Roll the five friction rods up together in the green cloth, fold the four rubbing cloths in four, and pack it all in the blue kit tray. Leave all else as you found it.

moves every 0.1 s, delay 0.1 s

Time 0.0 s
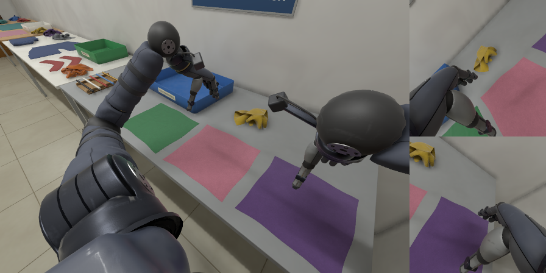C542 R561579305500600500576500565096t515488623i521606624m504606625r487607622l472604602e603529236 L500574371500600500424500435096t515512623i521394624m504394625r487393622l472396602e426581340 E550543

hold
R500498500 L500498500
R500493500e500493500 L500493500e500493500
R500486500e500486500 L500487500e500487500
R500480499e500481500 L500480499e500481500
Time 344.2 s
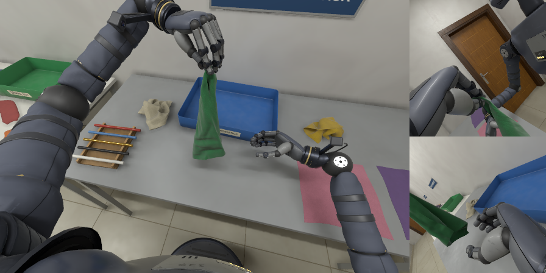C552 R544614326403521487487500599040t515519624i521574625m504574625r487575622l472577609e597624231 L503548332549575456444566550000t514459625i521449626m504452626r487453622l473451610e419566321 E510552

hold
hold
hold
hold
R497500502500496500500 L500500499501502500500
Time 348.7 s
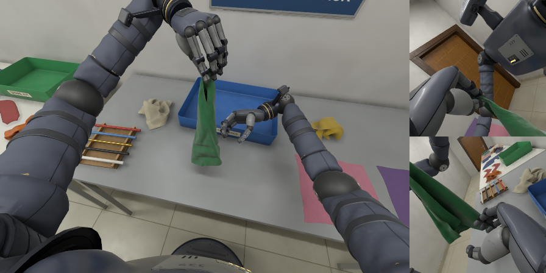C552 R524610335452530418414500550040t515519624i521574625m504574625r487575622l472577609e582602286 L502548325541579455468559575000t513459625i521449626m504452626r487453622l473451610e428564323 E510552

hold
hold
hold
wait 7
R498501500498498501500t500503500i500499500m500499500r500499500l500499500
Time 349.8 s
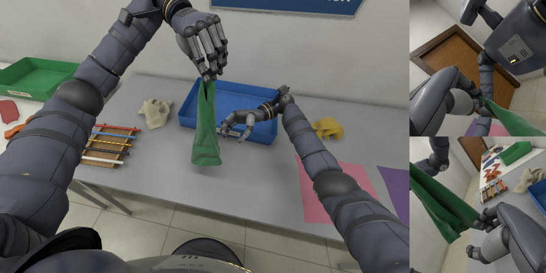C552 R524610335452530418414500550040t515519624i521574625m504574625r487575622l472577609e582602286 L502548325541579455468559575000t513459625i521449626m504452626r487453622l473451610e428564323 E510552

R496502499495497503500t500507499i500496500m500498500r500497500l500497500e495495506
R493503497492496504500t500502500i500499500m500499500r500498500e494495507
R492503495491495504500t500507499i500496500m500497500r500497500l501498500e493495507
R491503492490494504500t500501500i500499500m500499500e493497505
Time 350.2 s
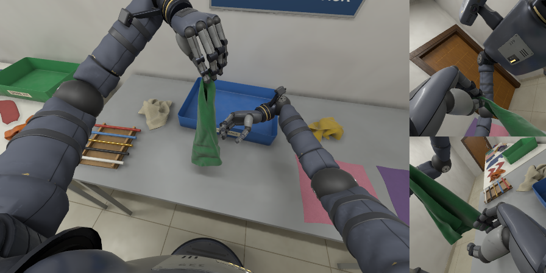C552 R522611334455521413411500546034t515524624i521572625m504573625r487573622l472575609e579600288 L502548325541579455468559575000t513459625i521449626m504452626r487453622l473451610e428564323 E510552

R491502489490495504500t500505499i500496499m500498499r500498500l500498500e496500502
R491502488491496504500t500497501i500499500m500499500e497503499
R491501487493496504500i500501500m500501500r500499500l500498500e499503498
R492501486t500502500i500499500m500499500r500499500
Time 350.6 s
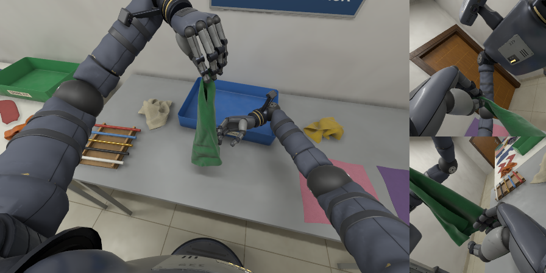C552 R518611329461506408408500539029t515526624i521569625m504571625r487571622l472573609e578601288 L502548325541579455468559575000t513459625i521449626m504452626r487453622l473451610e428564323 E510552

R493500486t500501500i500499500m500498500r500498500l500498500
R495500485t500505499i500498500m500499500r500495500l500495500
R495499486500500500500t500499500m500498500r500499500l500499500
R496500489t500503500m500499500r500496500l500497500
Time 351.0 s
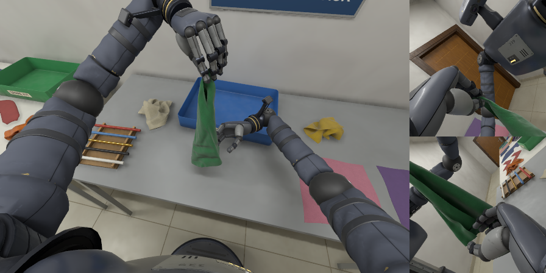C552 R515611322462504407407500538026t515528624i521568625m504570625r487567622l472569609e581605284 L502548325541579455468559575000t513459625i521449626m504452626r487453622l473451610e428564323 E510552

R497500493t500498500r500502500l500502500
hold
hold
hold
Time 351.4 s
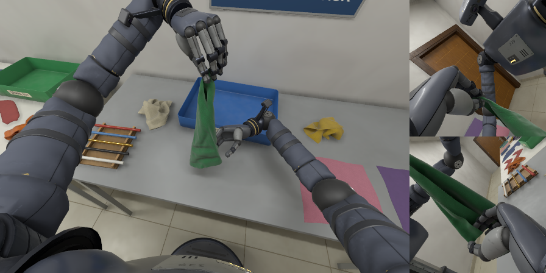C552 R514611320462504407407500538027t515526624i521568625m504569625r487569622l472571609e582606282 L502548325541579455468559575000t513459625i521449626m504452626r487453622l473451610e428564323 E510552

hold
hold
hold
hold
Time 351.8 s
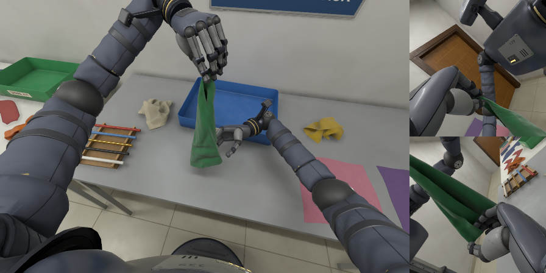C552 R514611320462504407407500538027t515526624i521568625m504569625r487569622l472571609e582606282 L502548325541579455468559575000t513459625i521449626m504452626r487453622l473451610e428564324 E510552

hold
hold
hold
hold
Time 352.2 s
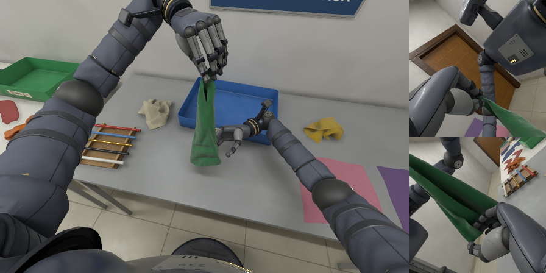C552 R514611320462504407407500538027t515526624i521568625m504569625r487569622l472571609e582606282 L502548325541579455468559575000t513459625i521449626m504452626r487453622l473451610e428564324 E510552

hold
hold
hold
hold
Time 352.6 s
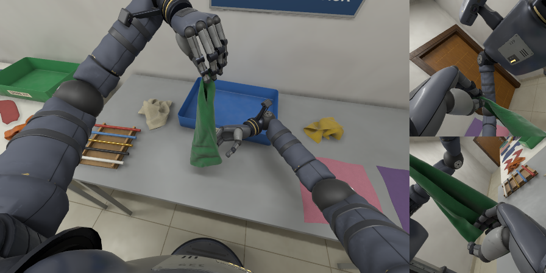C552 R514611320462504407407500538027t515526624i521568625m504569625r487569622l472571609e582606282 L502548325541579455468559575000t513459625i521449626m504452626r487453622l473451610e428564323 E510552

hold
hold
hold
hold
hold
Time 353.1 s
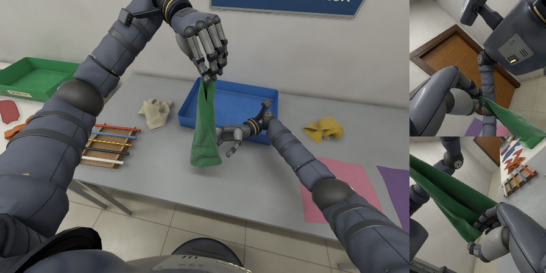C552 R514611320462504407407500538027t515526624i521568625m504569625r487569622l472571609e582606282 L502548325541579455468559575000t513459625i521449626m504452626r487453622l473451610e428564323 E510552

hold
hold
hold
hold
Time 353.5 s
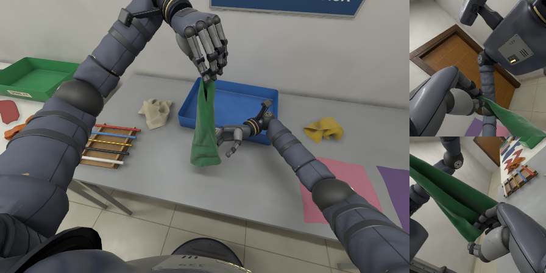C552 R514611320462504407407500538027t515526624i521568625m504569625r487569622l472571609e582606282 L502548325541579455468559575000t513459625i521449626m504452626r487453622l473451610e428564323 E510552

hold
hold
hold
hold
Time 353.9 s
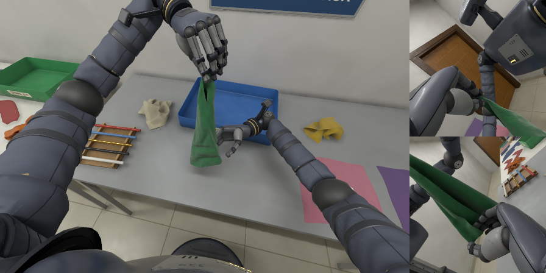C552 R514611320462504407407500538027t515526624i521568625m504569625r487569622l472571609e582606282 L502548325541579455468559575000t513459625i521449626m504452626r487453622l473451610e428564323 E510552

hold
hold
hold
hold
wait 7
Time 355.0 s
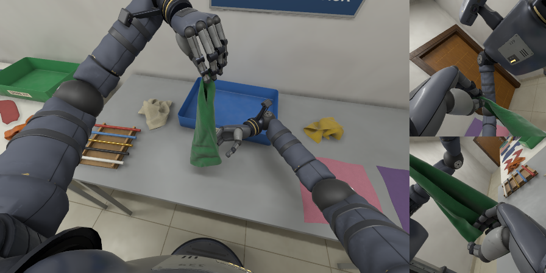C552 R514611320462504407407500538027t515526624i521568625m504569625r487569622l472571609e582606282 L502548325541579455468559575000t513459625i521449626m504452626r487453622l473451610e428564323 E510552

hold
R499499499t500502500i500498500m500497500r500497500l500498500
R498499498t500503500i500499500m500499500r500495500l500495500
R498499498t500502500i500498500m500498500r500497500l500497500
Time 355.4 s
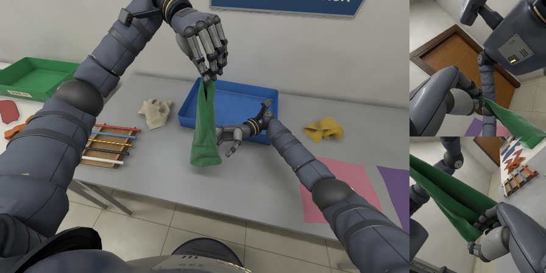C552 R514611320462504407407500538024t515527624i521567625m504567625r487566622l472569609e582606282 L502548325541579455468559575000t513459625i521449626m504452626r487453622l473451610e428564323 E510552

Rt500503500i500496500m500496500r500495500l500495500
R499499499
R498499498t500503500i500496500m500496500
Rt500503500m500497500
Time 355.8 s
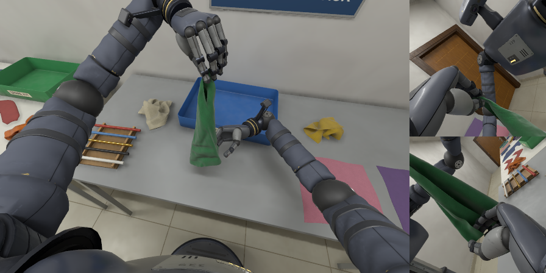C552 R513611319462504407407500538017t515530624i521562625m504563625r487562622l472564609e582607282 L502548325541579455468559575000t513459625i521449626m504452626r487453622l473451610e428564323 E510552

Rt500499500i500501500m499500500r500497500l500496500
Rt500505499i500497500m500499500r500496500l500495500
Rt500501500i500499500r500497500l501497500
Rt500507498i500496499m500498499r500498500l501498500
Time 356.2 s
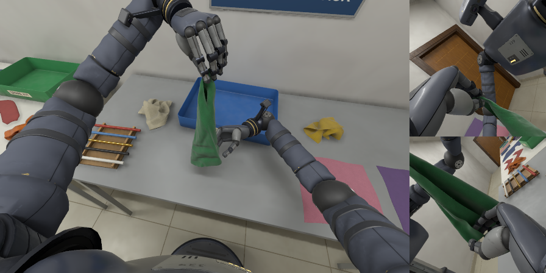C552 R513611319462504407407500538012t516534623i521560625m504561625r487558622l472560609e582607282 L502548325541579455468559575000t513459625i521449626m504452626r487453622l473451610e428564323 E510552

Rt499499501i500501500m500499500r500503500l500504500
Rt500501500i500499500r500498500l500499500
Rt500501502i500498501m500496501r500495500l500495500
Rt500503501
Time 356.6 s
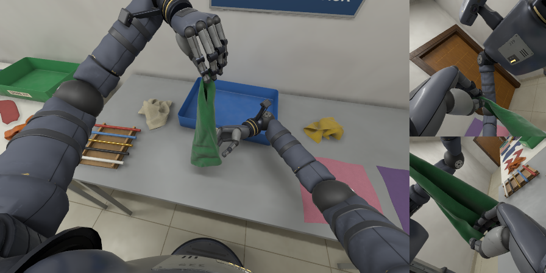C552 R513611319462504407407500538009t515535624i521559625m504559625r487556622l472558609e582607282 L502548325541579455468559575000t513459625i521449626m504452626r487453622l473451610e428564324 E510552

Rt500504500i500496500m500495500r500494500l500494500
Rt500506500i500494500m500494500r500497500l500497500
Rm500494500
Rt500505500i500494500m500494500r500497500l500497500
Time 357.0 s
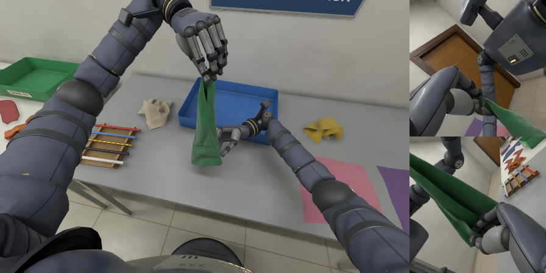C552 R513611319462504407407500538000t515540625i521554626m504552626r487551622l472553609e582607282 L502548325541579455468559575000t513459625i521449626m504452626r487453622l473451610e428564323 E510552

Rt500506500i500494499m500494500r500496500l500496500
Rt500507499i500493498
Ri499495498m500497498
Rt501516495i499490496m501495497
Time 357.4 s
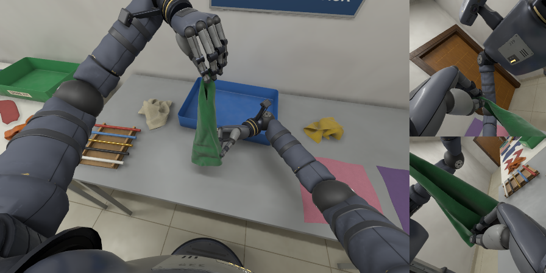C552 R513611319462504407407500538000t515540626i522552626m504549627r487547622l472549609e582607282 L502548325541579455468559575000t513459625i521449626m504452626r487453622l473451610e428564323 E510552

Rt502522492i498487495m501493496
Rt502523491i498486494
hold
hold
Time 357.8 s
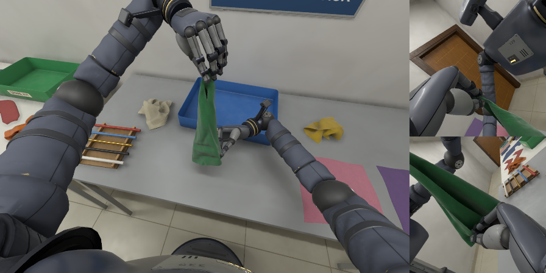C552 R513611319462504407407500538000t514542625i521552626m504549626r487547622l472549609e582607282 L502548325541579455468559575000t513459625i521449626m504452626r487453622l473451610e428564323 E510552

hold
hold
hold
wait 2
R504498501503502499500 L499501501500495500500
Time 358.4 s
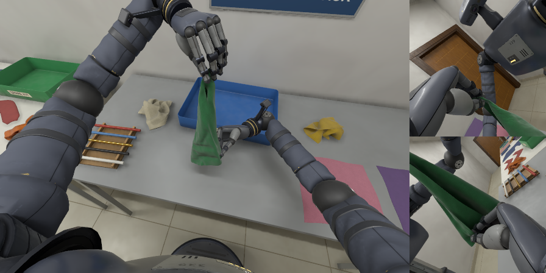C552 R513611319462504407407500538000t514543625i521552626m504549626r487547622l472549609e582607282 L502548325541579455468559575000t513459625i521449626m504452626r487453622l473451610e428564323 E510552

R509497501506505498500 L497502503500490501500
R512496502509508497500 L495502504501486502500
R514495502512509496500 L495503504501484502500e473501491
R516493502513510496500 L495504505501482502500e471499490
